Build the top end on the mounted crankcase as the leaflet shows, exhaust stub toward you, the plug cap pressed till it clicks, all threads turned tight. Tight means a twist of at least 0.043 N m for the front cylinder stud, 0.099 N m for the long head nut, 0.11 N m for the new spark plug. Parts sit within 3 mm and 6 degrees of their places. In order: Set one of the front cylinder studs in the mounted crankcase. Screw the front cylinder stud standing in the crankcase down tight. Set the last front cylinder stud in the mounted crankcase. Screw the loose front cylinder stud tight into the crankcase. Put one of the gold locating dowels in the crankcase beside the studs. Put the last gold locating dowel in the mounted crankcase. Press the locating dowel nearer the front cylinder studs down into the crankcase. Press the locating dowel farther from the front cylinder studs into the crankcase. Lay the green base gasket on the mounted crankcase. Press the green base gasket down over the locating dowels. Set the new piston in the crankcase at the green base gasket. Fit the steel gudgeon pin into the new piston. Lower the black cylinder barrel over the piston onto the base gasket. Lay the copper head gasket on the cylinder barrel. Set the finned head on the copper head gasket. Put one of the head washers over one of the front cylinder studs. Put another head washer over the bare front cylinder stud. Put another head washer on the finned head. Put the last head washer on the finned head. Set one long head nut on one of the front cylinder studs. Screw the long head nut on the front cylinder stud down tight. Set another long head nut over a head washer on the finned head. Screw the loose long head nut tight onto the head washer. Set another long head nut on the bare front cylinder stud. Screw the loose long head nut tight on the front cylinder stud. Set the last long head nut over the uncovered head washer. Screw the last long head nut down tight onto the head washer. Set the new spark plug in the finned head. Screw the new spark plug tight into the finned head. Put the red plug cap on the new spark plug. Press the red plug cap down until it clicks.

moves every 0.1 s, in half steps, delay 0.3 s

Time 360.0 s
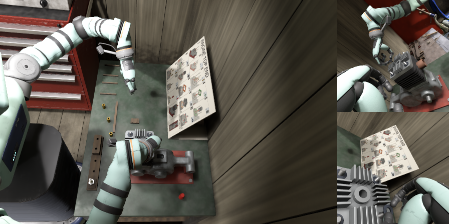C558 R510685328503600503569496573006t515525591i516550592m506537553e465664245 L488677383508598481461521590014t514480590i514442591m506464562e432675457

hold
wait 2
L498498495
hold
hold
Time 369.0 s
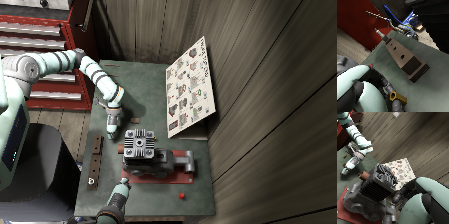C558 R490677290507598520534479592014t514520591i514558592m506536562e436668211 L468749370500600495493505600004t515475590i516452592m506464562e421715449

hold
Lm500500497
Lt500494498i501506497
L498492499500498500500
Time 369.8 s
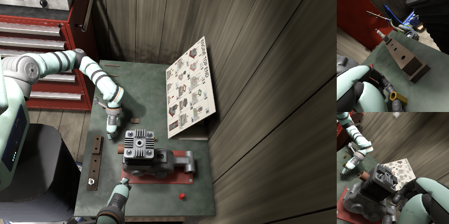C558 R490677290507598520534479592014t514520591i514558592m506536562e436668211 L469746370500600495491505599003t514474590i516453592m506463555e422714450

L518390479500460500500
L518390479500460500500
L518388479500460500500
L515388480498460499500
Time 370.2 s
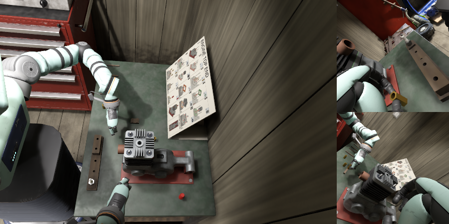C558 R490677290507598520534479592014t514520591i514558592m506536562e436668211 L472724366502600496466505594003t514474590i516453592m506463553e430702451

L515390480497460501500e548418479
L518390479497458501500e548414470
L519392476500458500500e546404463
L525398472500458500500e544406454
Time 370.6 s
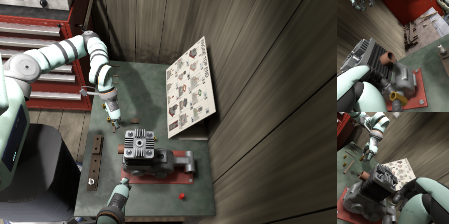C558 R490677290507598520534479592014t514520591i514558592m506536562e436668211 L476700362503600496440505580003t514474590i516453592m506462553e442683449

L543424451498456499500e552426435
L556456435498456499500e557448418
L553492442501466498500
L538516458501478498500
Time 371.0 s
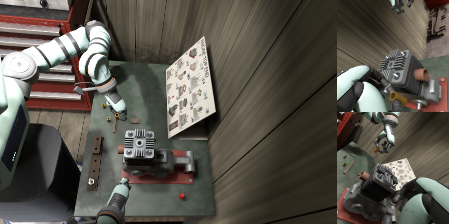C558 R490676290507598520534479592014t514520591i514558592m506536562e436668211 L483680355504600497417505556003t514474590i516453592m506462553e452663438

L518518479499490497500
L502506496
L495500502498500499500
hold
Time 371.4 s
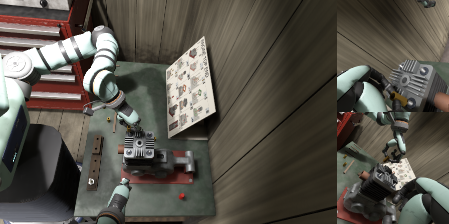C558 R491677289507598520534479592014t514520591i514558592m506536562e436668211 L492681345504600499408505540003t514474590i516453592m506462553e459660426

hold
hold
L498498504498500488500
L498498506497500477500
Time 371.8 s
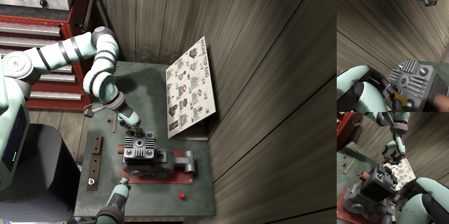C558 R490677290507598520534479592014t514520591i514558592m506536562e436668211 L492681345505600498408505539003t514474590i516453592m506462553e459660426

L496496505496500483500
hold
hold
hold
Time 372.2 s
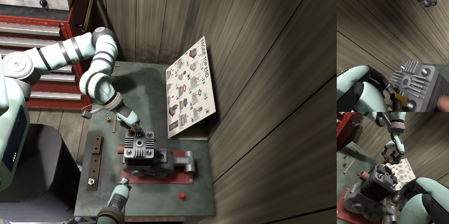C558 R490677290507598520534479592014t514520591i514558592m506536562e436668211 L492681345515599496409515539003t514474590i516453592m506462553e459662428

L502498501502500512500
L504500502500500520500
L500498500498500514500
hold
hold
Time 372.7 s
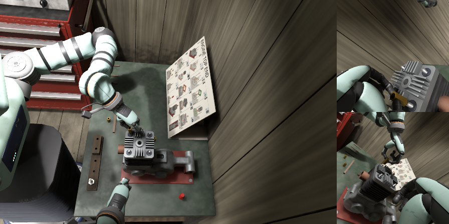C558 R490677290507598520534479592014t514520591i514558592m506536562e436668211 L493682345510599497409510539003t514474590i516453592m506462553e459661427

hold
hold
hold
L498500504
Lt502494498
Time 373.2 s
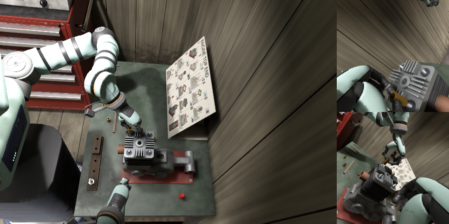C558 R490677290507598520534479592014t514520591i514558592m506536562e436668211 L493682345505600496408507539003t514474590i516453592m506462553e459661427

hold
hold
L496500500
L496504500502500501500
L497506501
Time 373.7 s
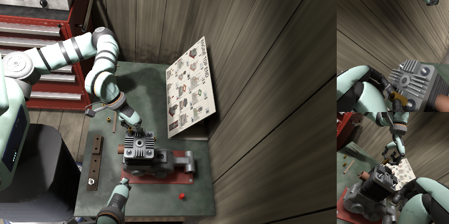C558 R490677290507598520534479592014t514520591i514558592m506536562e436668211 L493682345505600496408507539003t515474590i516453592m506462553e459661427

L497506501
hold
hold
L497498501
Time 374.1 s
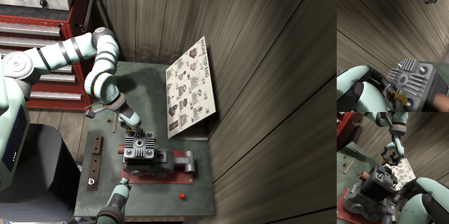C558 R490677290507598520534479592014t514520591i514558592m506536562e436668211 L493684345505600497408506539003t515474590i516453592m506462553e459662427

hold
Lt500492497i501507496
L497500501t501491496i502508495
L497502501500508500500i502509495
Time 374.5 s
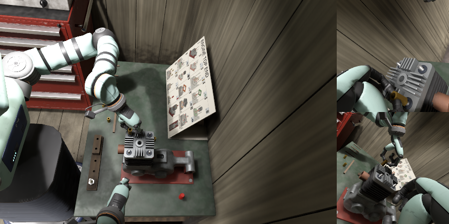C558 R490677290507598520534479592014t514520591i514558592m506536562e436668211 L493684345505600497408506539003t515474590i516453592m506462553e459662427

L496502500502548501500t501490496i502510495
L494500498502592501500e497576512
L494500498500612500500
L494500499500616500500i496510493e510566476
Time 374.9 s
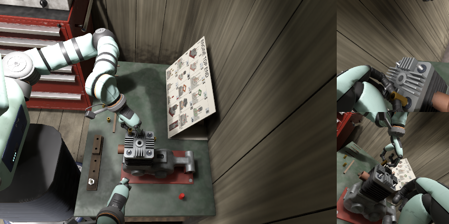C558 R490677290507598520534479592014t514520591i514558592m506536562e436668211 L493685345505600497411505546003t515473590i518452592m506462553e459666429

L494500499499618497500
L494500499498618499500t505491496i496511492
L496500500498618499500i501511493
L497498501498602499500t503493497i502509495
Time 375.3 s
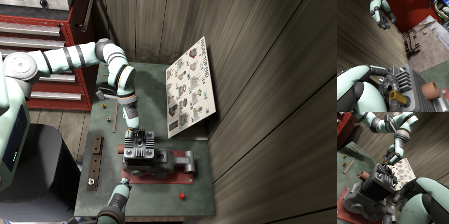C558 R491677289507598520534479592014t514520591i514558592m506536562e436668210 L492685344500600496474504597002t513472590i519452593m506462553e461679425

L497498503500520500500t500498499i500503499e506502481
L496498505500434500500t499500500i499500500
L497496507501394498500t499501500i499498500
L499496508501386498500t500502500i500497500e473498562
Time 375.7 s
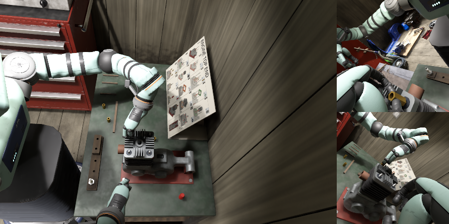C558 R491677289507598520534479592014t514520591i514558592m506536562e436668211 L492685344497600496546505589003t515473590i516452592m506462553e465677415

L498498504498384499500t500503500i500498500e477480549
L499498502498386499500t499506500i499494499m500500502
L498496504498386499500t500504500i499494499m500501505
L497496503498386499500t500502500i499495499e504420486
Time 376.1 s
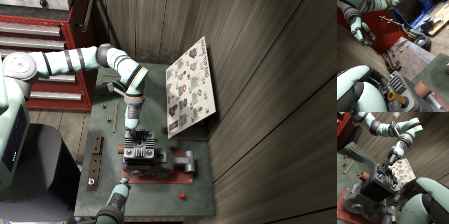C558 R490676290507598520534479592014t514520591i514558592m506536562e436668211 L492685345501600496471504596006t514474590i515448593m506462553e459676428

L496496500498386499500t501500500i500499499m500500505
L496496500500386500500t501498500i500504499m500500506
L496494500500386500500t501495500i501505500
L496494500501386498500i501505500
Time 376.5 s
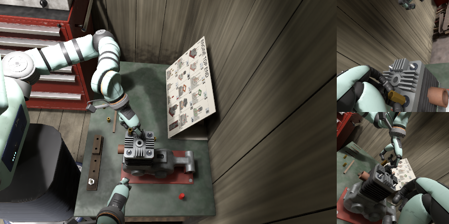C558 R490677290507598520534479592014t514520591i514558592m506536562e436668211 L492685345504600498408504540013t514478590i514442592m506463557e459658426

L494496499503386499500i500505500e474378380
L494498499502386501500i500505500e448374364
L493498501502386501500t500499500i500505500e421382340
L495492502501402498500t500501499i500501499e415416344
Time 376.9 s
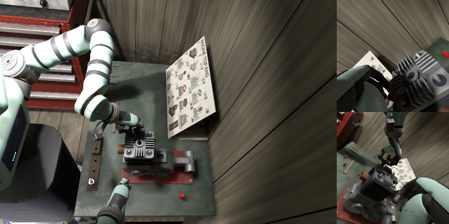C558 R490677289507598520534479592014t514520591i514558592m506536562e436668211 L492685345504600502410505457006t515474590i515447592m506463562e457631404

L500488500497480497500t501497498i501504497m500500498e450456439
L501492503498568499500t501493496i501506495m500500497
L500498509499608502500i502509495
L500498504498614499500t501493498i502509496m500500497
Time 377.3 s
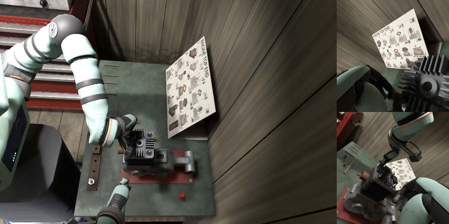C558 R490677289507598520534479592014t514520591i514558592m506536562e436668211 L491685345502600506461506408005t514474590i515449592m506463562e441612379

L499498502498614499500t500492497m500500497
L500498500500614500500t501491497
L500498500500616500500i501509496m500500497
L497498501498616499500
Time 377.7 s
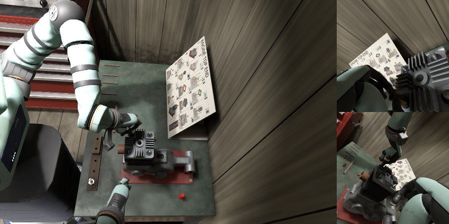C558 R490676290507598520534479592014t514520591i514558592m506536562e436668211 L492685345504600502408505461003t515473589i516451591m506463559e446617406

L497500501498614499500
L497500501500614500500m500500498
L498500499498614499500
L498498499497614501500
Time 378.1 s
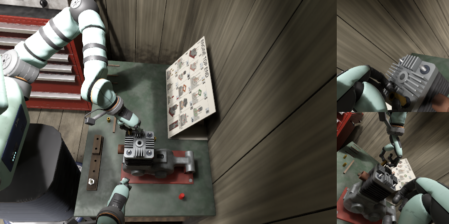C558 R491677290507598520534479592014t514520591i514558592m506536562e436668211 L492685345504600498411504545002t514472590i516451592m506463555e448634429

L497498501497614501500m500499499
L497500501497614501500
L496500500497606501500
L494498499500598500500e549550421
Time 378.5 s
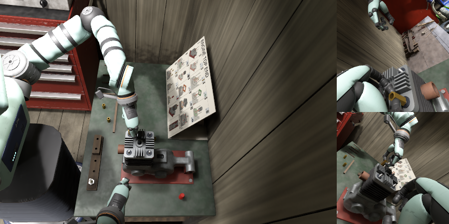C558 R490677290507598520534479592014t514520591i514558592m506536562e436668210 L492685345501600496476504597002t515472590i515451592m506463554e454651432

L496498500500542500500t501496498i501504498e531554454
L498500504500456500500t501500500i500499500
L497500507500402500500t500501500
L497498507501386498500t500502500i499498500
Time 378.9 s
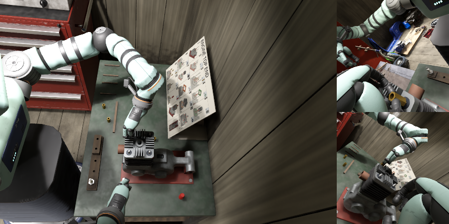C558 R491677289507598520534479592014t514520591i514558592m506536562e436668211 L492685344497600496547505588003t514473590i516451592m506462553e462662420

L498498504500384500500t500503500i500498500
L499498502498386499500t500504500i500497500
L499498502498386499500i500495499m500501504
L497496503498386499500i499495499m500500505
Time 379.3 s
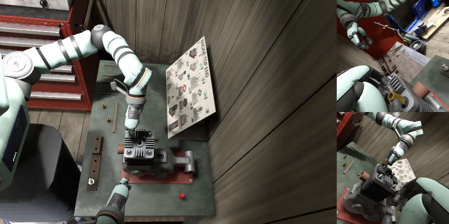C558 R490676290507598520534479592014t514520591i514558592m506536562e436668211 L492685345501600496479504598006t514474590i515448592m506462553e454656433

L497494503499386497500i499498499m500500505
L497494501501386498500m499500506
L496496500501386498500t500496500i500505500
L496496500503386499500
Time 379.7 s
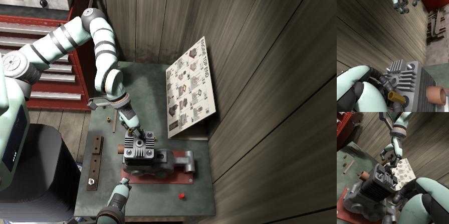C558 R490677290507598520534479592014t514520591i514558592m506536562e436668211 L492685345503600498412504548011t514477590i515443591m506463557e451639428

L497496503503386499500i500505500
L497496503503384499500i500505500
L495496502503384499500t500501500i501505500
L495498502502386501500t500503500i500505500e460468354
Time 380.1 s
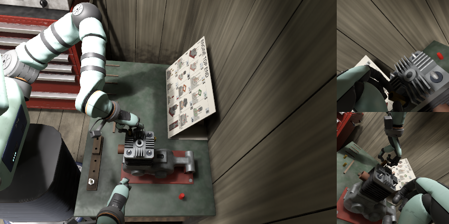C558 R490677289507598520534479592014t514520591i514558592m506536562e436668211 L492685345504600501406504465007t514474590i515447592m505463562e450621404

L497496501500446500500t501501500i500501500e463474410
L500492500501538498500t501496499i501503498m500500499
L498494504501566498500t501492497i501506495m500500497
L496496505498536499500t501491496i502509494
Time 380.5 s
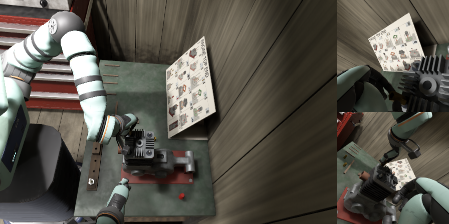C558 R490677289507598520534479592014t514520591i514558592m506536562e436668211 L491685345502600505461505408006t514476590i515451592m505463562e442612378

L497498501500510500500t500493497i501506496
Lt500492497i501505498m500500497
L498496499
L499498502500530500500t502491496i502508497
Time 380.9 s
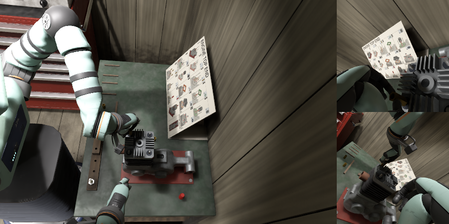C558 R490676290507598520534479592014t514520591i514558592m506536562e436668211 L491685346503600504435505424004t515474590i516452590m505463559e442611386

L499498502499576502500t502491496m500500497
L498498504499604502500
L499498502498612499500i500510495
L500498500498614499500m500499498
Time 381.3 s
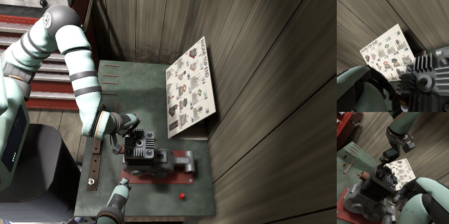C558 R490677289507598520534479592014t514520591i514558592m506536562e436668211 L491685345504600504422505437003t514473590i516451591m505463557e444613396

L500498500500614500500
L497498501500612500500
L497500501499614502500
L497500501499614502500
